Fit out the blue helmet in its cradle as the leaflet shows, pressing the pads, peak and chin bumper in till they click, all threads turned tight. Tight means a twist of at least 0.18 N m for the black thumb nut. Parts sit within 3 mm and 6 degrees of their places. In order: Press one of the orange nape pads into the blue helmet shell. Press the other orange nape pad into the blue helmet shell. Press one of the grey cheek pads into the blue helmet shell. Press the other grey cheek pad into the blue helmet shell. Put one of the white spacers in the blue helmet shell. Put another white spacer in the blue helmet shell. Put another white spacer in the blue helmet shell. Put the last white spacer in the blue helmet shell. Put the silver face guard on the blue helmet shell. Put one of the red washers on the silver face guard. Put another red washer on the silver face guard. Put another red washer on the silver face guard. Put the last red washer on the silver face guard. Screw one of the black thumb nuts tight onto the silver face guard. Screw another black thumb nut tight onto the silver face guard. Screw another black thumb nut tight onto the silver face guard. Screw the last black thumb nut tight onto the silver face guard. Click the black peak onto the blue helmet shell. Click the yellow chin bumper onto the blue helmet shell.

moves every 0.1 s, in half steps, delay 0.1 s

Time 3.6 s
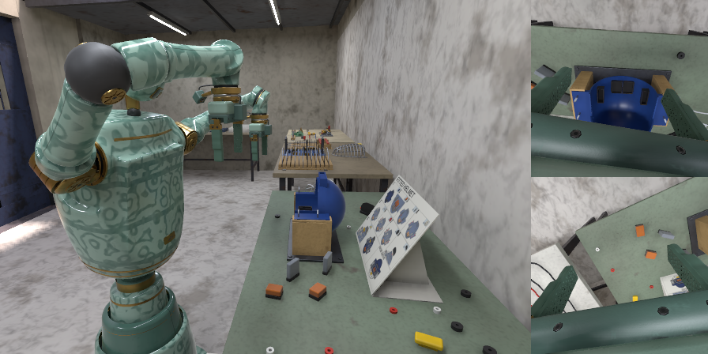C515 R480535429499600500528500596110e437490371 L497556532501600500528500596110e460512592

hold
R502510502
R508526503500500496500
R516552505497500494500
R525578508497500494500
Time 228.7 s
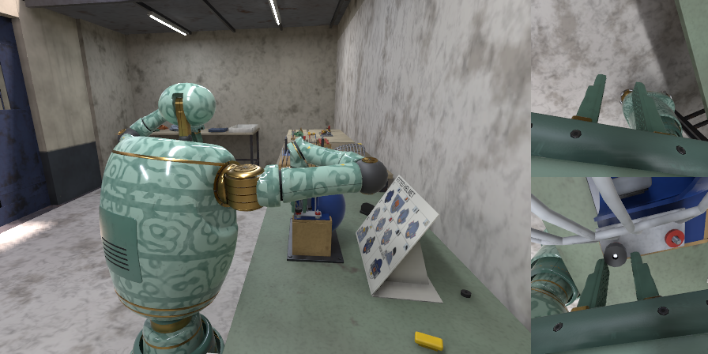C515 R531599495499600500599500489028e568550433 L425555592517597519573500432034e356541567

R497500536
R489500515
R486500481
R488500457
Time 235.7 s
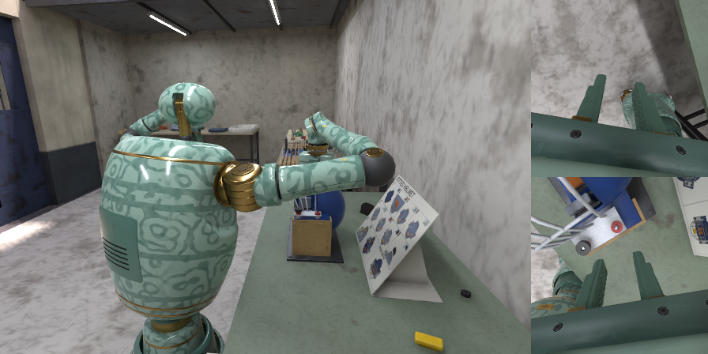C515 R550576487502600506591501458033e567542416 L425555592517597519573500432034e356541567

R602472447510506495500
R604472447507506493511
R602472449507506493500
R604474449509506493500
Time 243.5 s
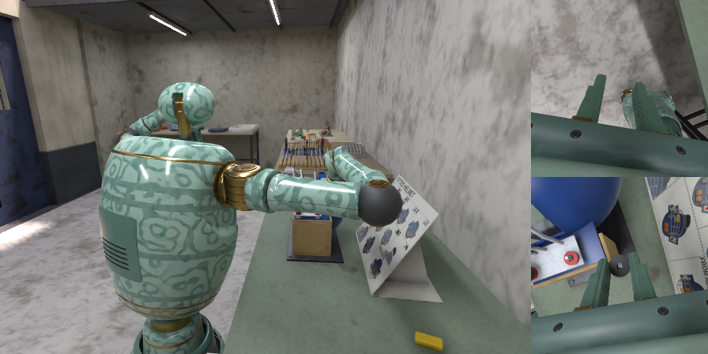C515 R562596486511589544597500476024e559553390 L425555592517597519573501432034e356541567

hold
R500498500 L500498498
R500486500e500492500 L498486498e500490498
R500468498e498478498 L498468498e500474496
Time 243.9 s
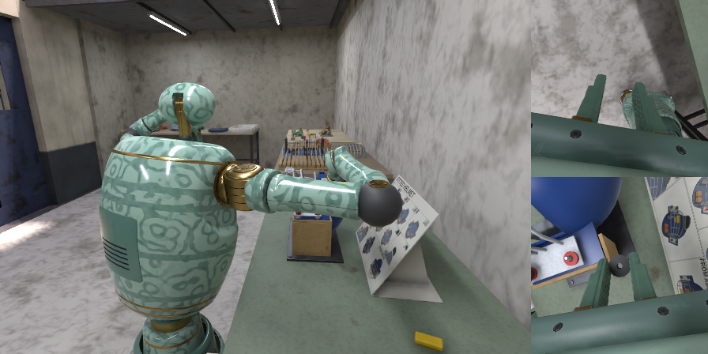C515 R562596487511589544597500476024e559553390 L425555592517597519573500432034e356541567

R498454496e496468498 L498452496e502462496
R498456498e498468500 L498456496502500500500e502462496
R500466500e498474502 L500468500e500468496
R500476502e498480502 L502476502e500474498
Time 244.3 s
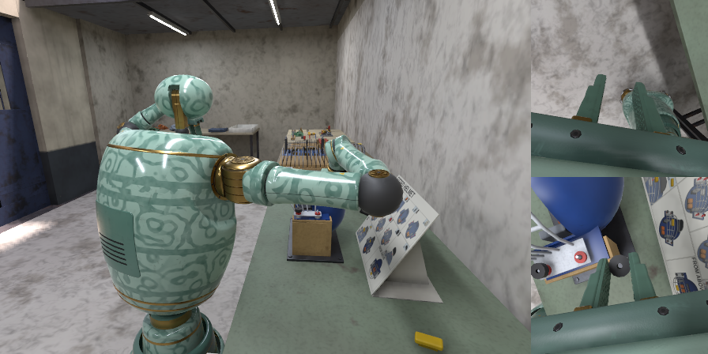C515 R562586486511589544597500476024e559546390 L424545591517597520573501432034e357532566

R500478502e498484502 L502476502e502474498
Re498488502 L502486502498500500500e500480498
Re498498502 Le498490500
Re498512504 L500502502e498498500
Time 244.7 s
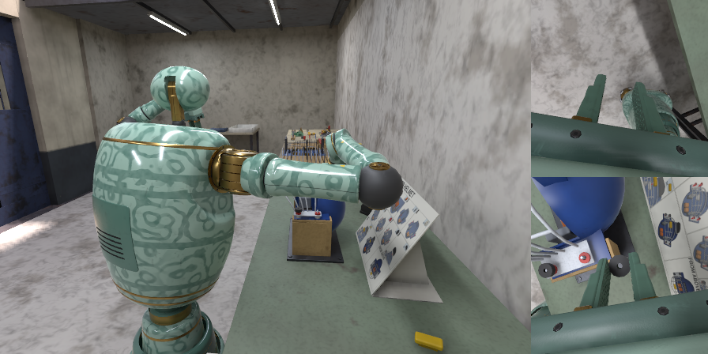C515 R562583486511589544597500476024e559544390 L425542592517597519573500432034e357529566

hold
hold
R489500507500496500500
R476504518500492500500
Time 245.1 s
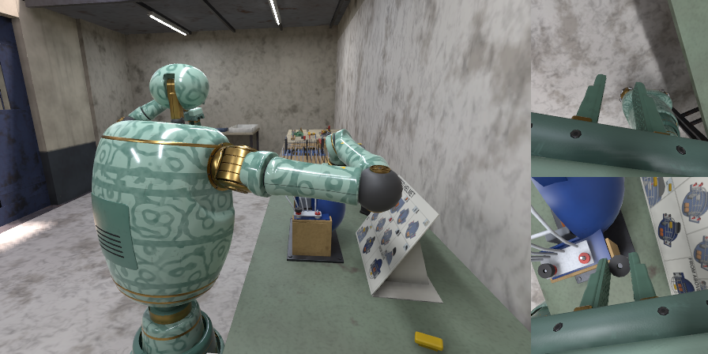C515 R562584487510589544597500476024e558546391 L425543592517597519573500432034e357528566

R455510532500490500500
R437514542500490500500
R439528540500488500500
R452540528500486500500
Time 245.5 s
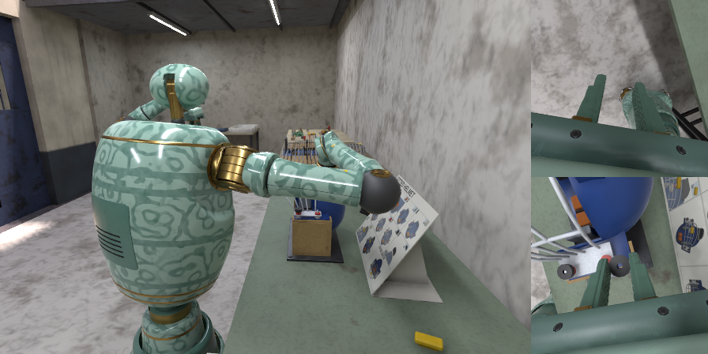C515 R551587495507589544599500484024e562551400 L425543592517597519573500432034e357528566

R473540514
R490530505502496500500
R500518498
hold
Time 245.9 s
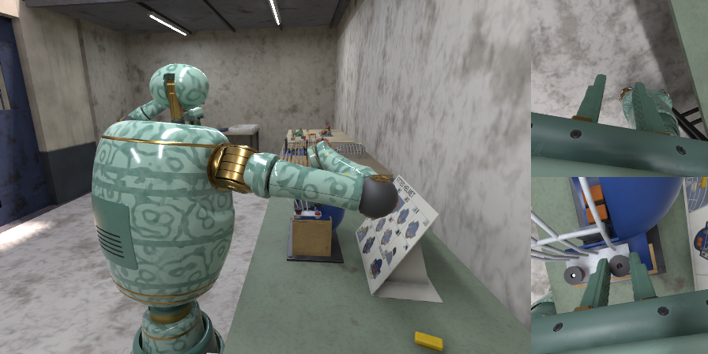C515 R547594496505589545599500489024e562554402 L425543592517597519573500432034e357528566

hold
hold
R500502500
R500506500
R500512500
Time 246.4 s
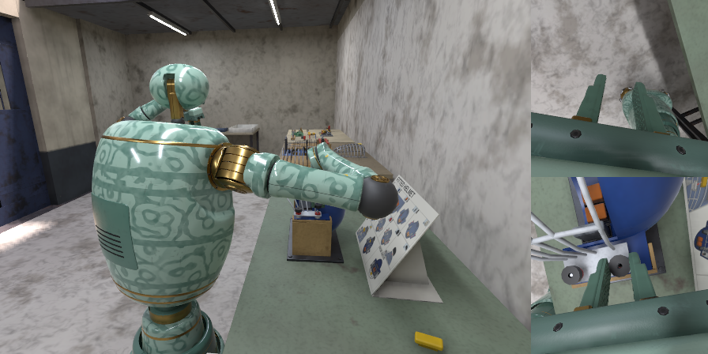C515 R547594496505589545599500489024e562554401 L425543592517597519573500432034e357528566

R500514500
R498512500
R500514498
R500508500
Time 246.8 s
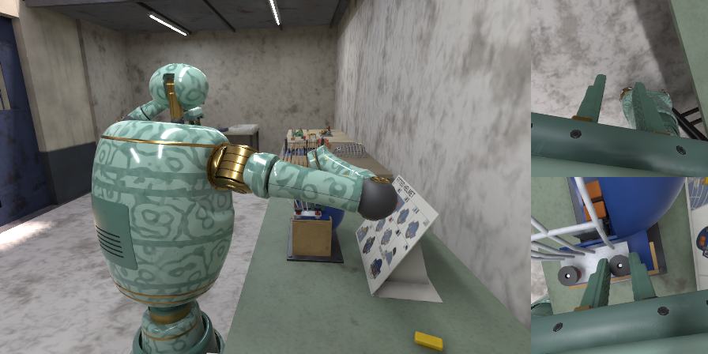C515 R547597496505589545599500489024e562554401 L425543592517597519573500432034e357528566

hold
hold
R500502500498500500510
R500502500498500500509
